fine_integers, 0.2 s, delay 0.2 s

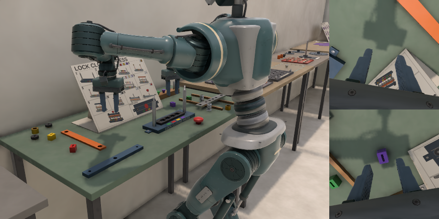R 449 -179 78, 0 0 -100, 30 95 0, 40. L 404 273 119, 0 -1 -100, 89 46 -1, 40. Base. Camera -470 994 502, 60 -73 -33, -77 -64 0
44910,-17858,7759,4806,31039,73,4031,40424,27278,11945,16294,26834,-125,3986,0,0,0

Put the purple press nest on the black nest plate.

44797,-17698,6991,4814,31024,149,4031,41129,37312,10083,14125,28064,-81,3986,-23,12,0
